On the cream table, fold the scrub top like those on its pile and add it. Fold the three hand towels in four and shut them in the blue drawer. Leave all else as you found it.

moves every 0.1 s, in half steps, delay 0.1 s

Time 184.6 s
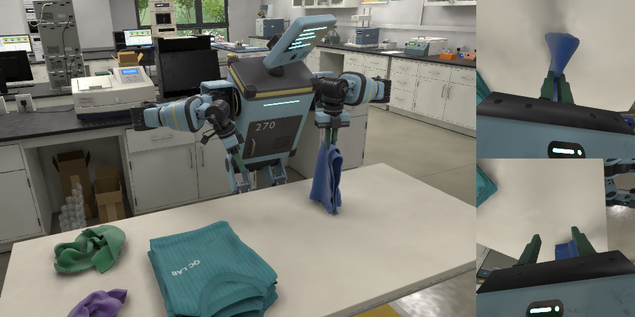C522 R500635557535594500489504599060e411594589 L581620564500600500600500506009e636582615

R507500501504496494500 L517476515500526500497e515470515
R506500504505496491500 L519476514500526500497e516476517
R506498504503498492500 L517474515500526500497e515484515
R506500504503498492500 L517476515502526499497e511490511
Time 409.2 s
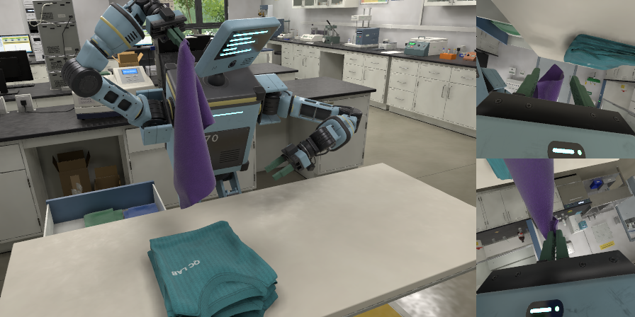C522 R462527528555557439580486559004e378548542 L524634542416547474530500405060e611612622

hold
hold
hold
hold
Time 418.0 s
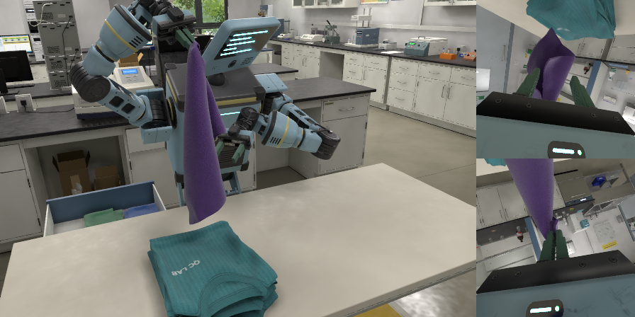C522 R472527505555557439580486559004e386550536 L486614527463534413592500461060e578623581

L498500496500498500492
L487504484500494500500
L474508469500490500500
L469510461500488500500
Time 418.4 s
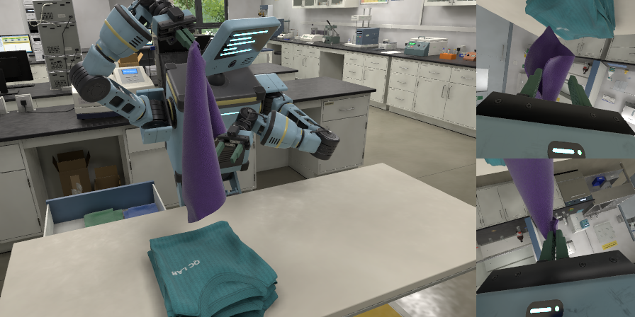C522 R472527505555557439580486559004e386550536 L485614526465534413593500463052e576623580

L469510461500488500500
L469510463500488500500e453498474
L471510462500488500500e454496478
L478508463
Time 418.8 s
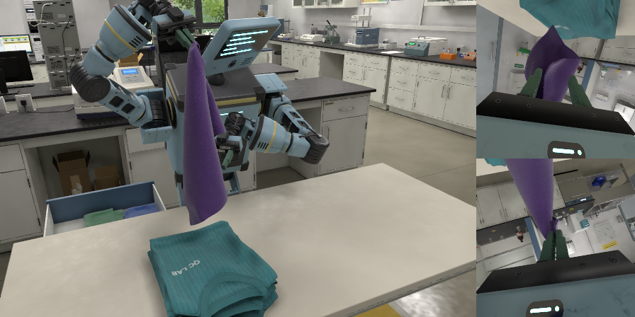C522 R471527505555557439580486559004e386550536 L478616517473534410596500471052e565624574

L485510465
L492510464
L493510466
L491510467
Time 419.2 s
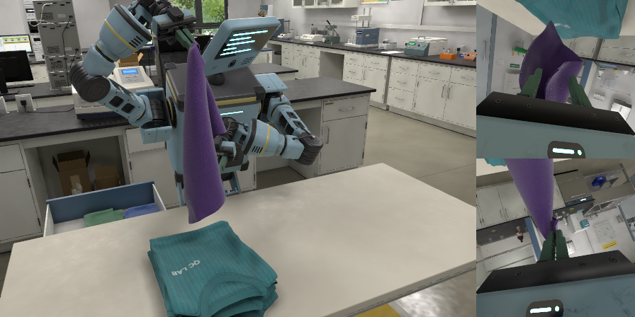C522 R471527505555557439580486559004e386550536 L474618509476534409597500474052e559624572

L491510469
L494506481
hold
hold
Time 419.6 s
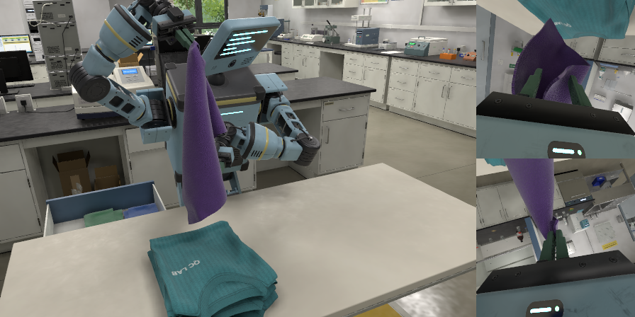C522 R471527505555557439580486559004e386550536 L473620503476534409597500474052e557624571

hold
hold
hold
hold
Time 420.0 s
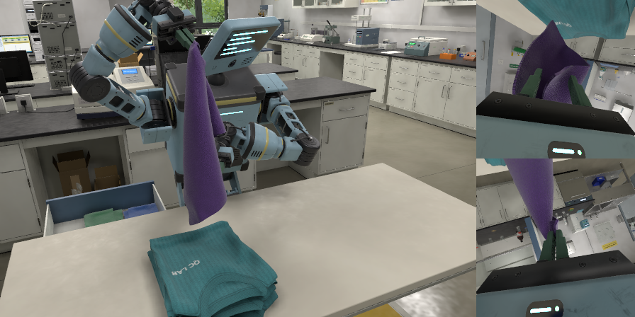C522 R472527505555557439580486559004e386550536 L473620503476534409597500474052e557624571

hold
hold
hold
hold
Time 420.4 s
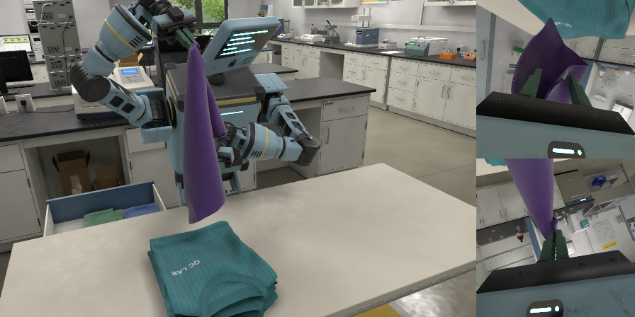C522 R472527505555557439580486559004e386550536 L473620503476534409597500474052e557624571

hold
hold
hold
hold
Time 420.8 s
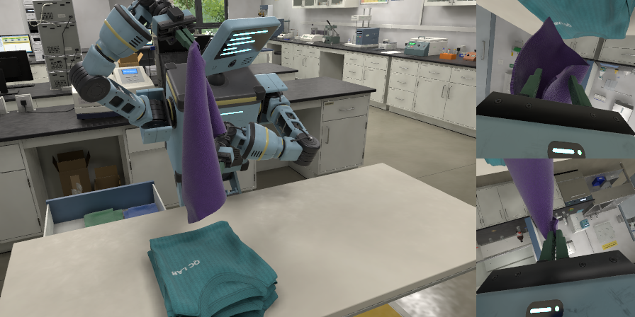C522 R472527505555557439580486559004e386550536 L473620503476534409597500474052e557624571

hold
hold
hold
hold
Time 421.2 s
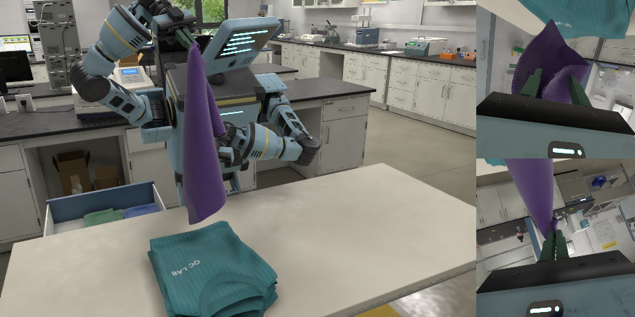C522 R472527505555557439580486559004e386550536 L473620503476534409597500474052e557624571

hold
hold
hold
hold
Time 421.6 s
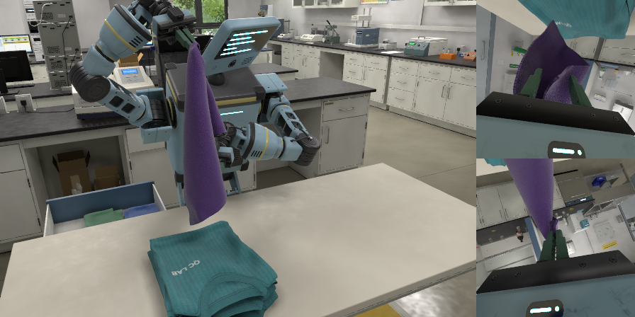C522 R472527505555557439580486559004e386550536 L473620503476534409597500474052e557624571

hold
hold
hold
hold
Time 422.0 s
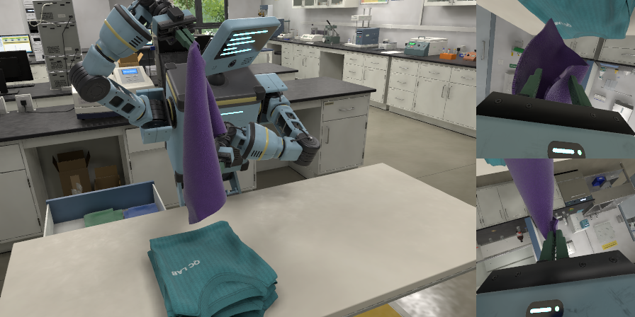C522 R472527505555557439580486559004e386550536 L473620503476534409597500474052e557624571

hold
hold
hold
L500500500500500500492
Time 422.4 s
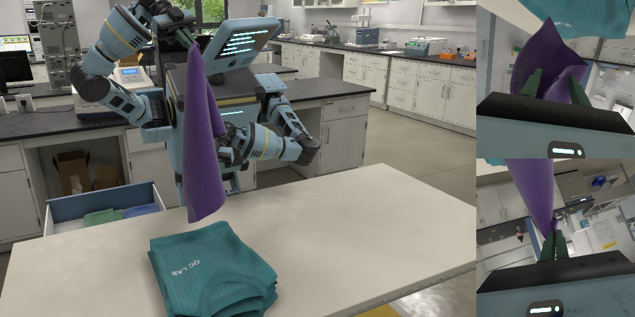C522 R472527505555557439580486559004e386550536 L473620503476534409597500474052e557624571

hold
L500500500500500500492
hold
L500500500500500500492
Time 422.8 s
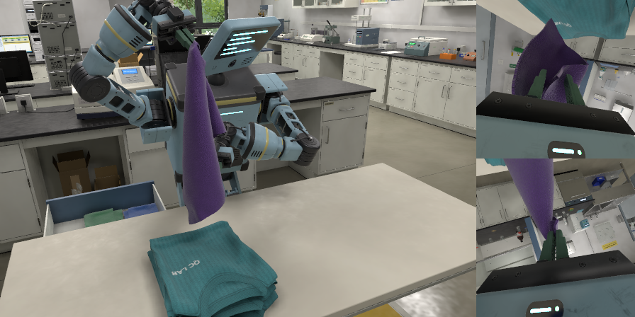C522 R472527505555557439580486559004e386550536 L473620503476534409597500474036e557624571

hold
L500500500500500500492
hold
L500500500500500500492
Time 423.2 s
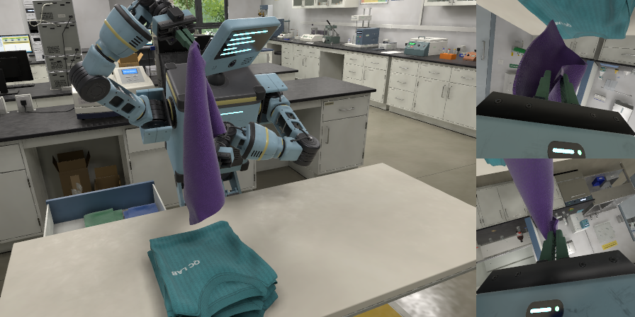C522 R472527505555557439580486559004e386550536 L473620503476534409597500474020e557624571

hold
L500500500500500500495
hold
L500500500500500500497
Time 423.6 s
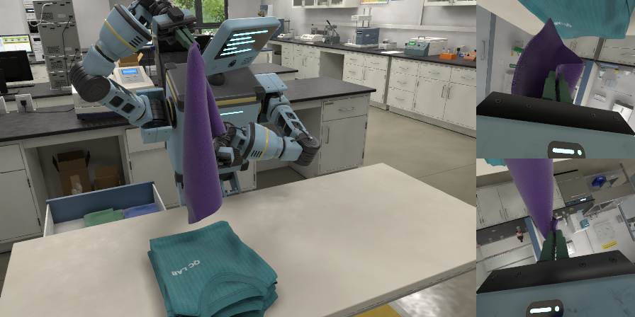C522 R472527505555557439580486559004e386550536 L473620503476534409597500474005e557624571

hold
hold
hold
hold
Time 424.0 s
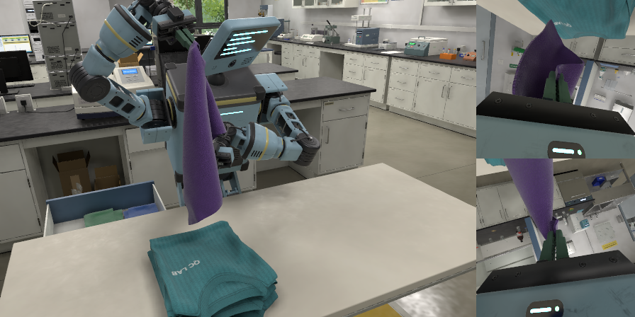C522 R472527505555557439580486559004e386550536 L473620503476534409597500474003e557624571

hold
hold
hold
hold
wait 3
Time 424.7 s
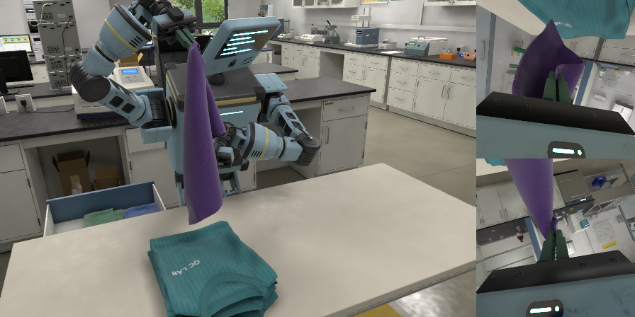C522 R472527505555557439580486559004e386550536 L473620503476534409597500474003e557624571

hold
hold
hold
R498504501500492506500 L530494516505506491500e535478505
R494510502499486513500 L559490532510512483500e566462514
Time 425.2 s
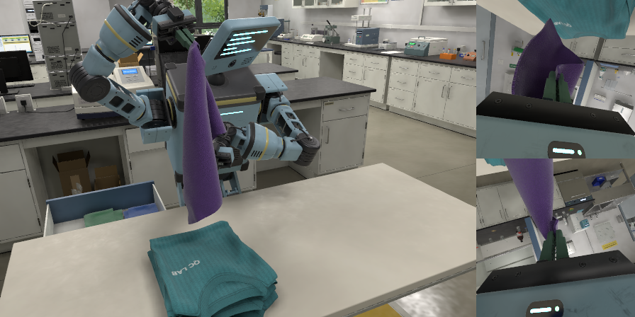C522 R471528505555558439579487559004e386550536 L473620503475535410596500473003e557624571

R495514504498484516500 L572488537513514479500
R495514504496484517500 L572490537515514479500
R493514505498484516500 L572488537515514479500
R493514503498484516500 L572488537514514477500
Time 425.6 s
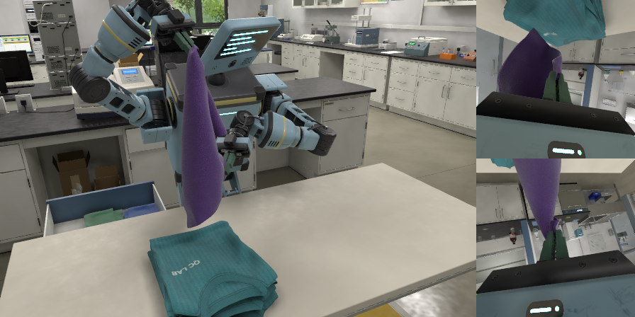C522 R470530506555563445573496568004e386551535 L488618511473547416592488464003e572617575

R493514503496484517500 L572488537514514477500e565452536
R493514505496484517500 L573488539517514478500e564450540
R495530509497480519500 L574484543517516478500
R494548511497478523500 L577478546516516476500
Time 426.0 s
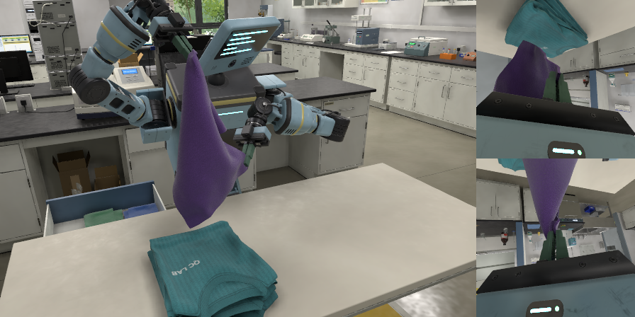C522 R469534507553569451564506577004e386552535 L504615520474560425585478453003e586607583

R495554513495476526500e490514496 L578474548516516476500
R495554513495474526500 L581474549517516473500
R495556513497474525500 L581474549517516473500
R495556513498474527500 L580474547518518475500
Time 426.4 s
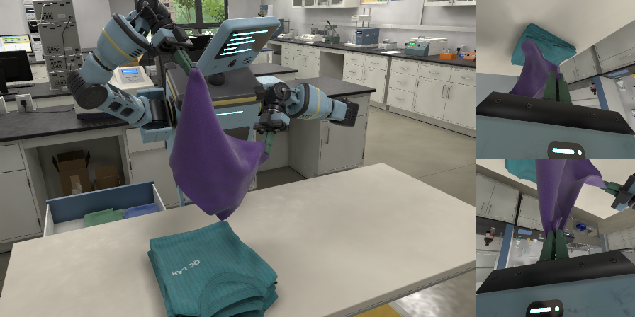C522 R468546510548577458546518587004e384555533 L522609530478573436574470440003e598598594

R495554513496476528500 L580474547518518475500
R495556513495476526500 L577472546516516476500
R495558513497476523500 L560464540513512479500
R497560514497476523500e496514495 L541456531512510482500
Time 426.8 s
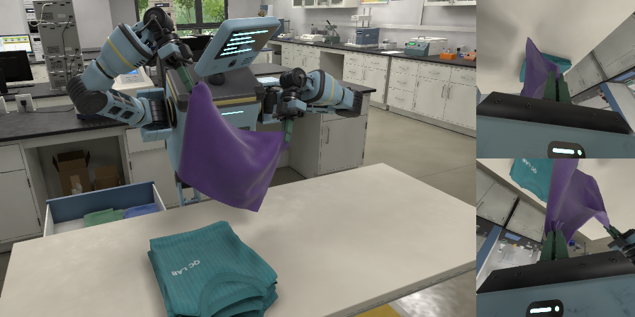C522 R467558513540585465525527593004e384559531 L538603540484583447561466428003e605591605

R499560513497478523500 L530454526513510484500
R500560515498478522500 L530452526511510485500e499460509
R500560515498478522500 L532452526509510485500
R498560516496478521500 L533454527511510485500
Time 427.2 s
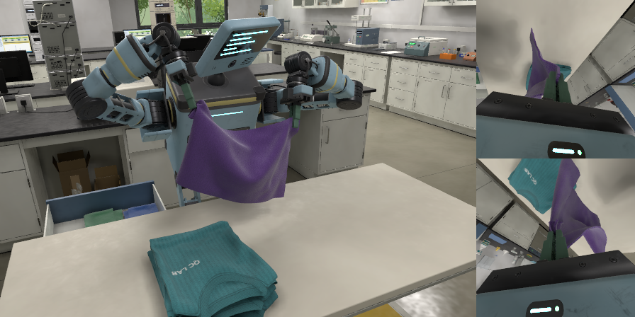C522 R466571516530590469504531595004e384563530 L545593546491589455551465421003e606583608

R498560516496478521500 L531454528510510483500e498456516
R499556513498480520500 L528456525509510485500e499444529
R499536509499486513500 L517472515505506491500e498460520
L507490506
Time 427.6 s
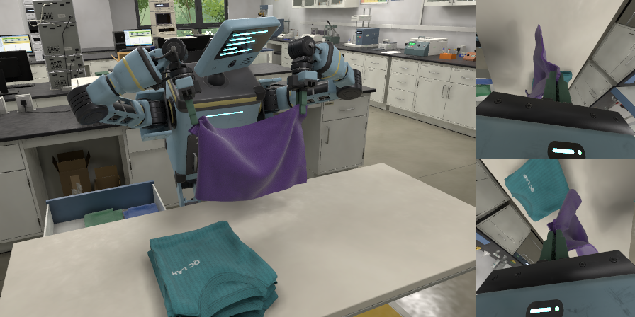C522 R466584519521593471485532593004e385566528 L551583552497592461542466416003e606574612

hold
hold
L500500500502502499500
hold
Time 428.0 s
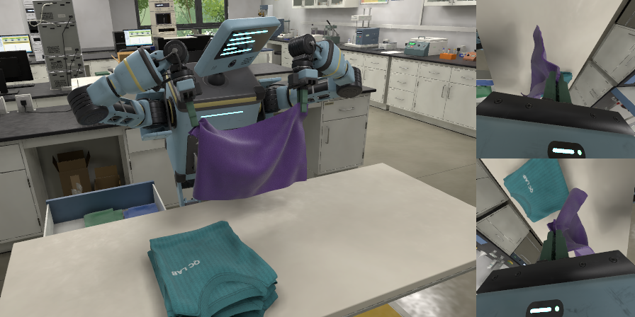C522 R466584519521594471484532593004e385567528 L552583552498592462541466415003e606572613

hold
hold
hold
hold
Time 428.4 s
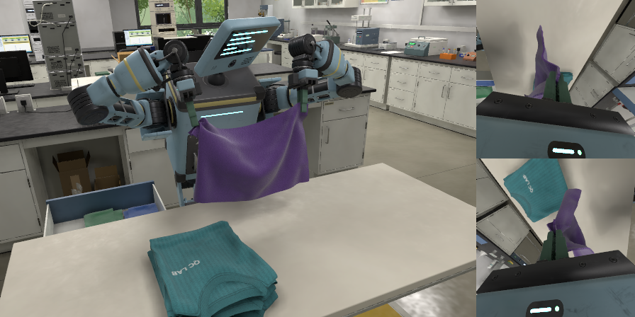C522 R466584519521594471484532593004e385567528 L552583552498593463541467415003e606572613

hold
hold
hold
hold
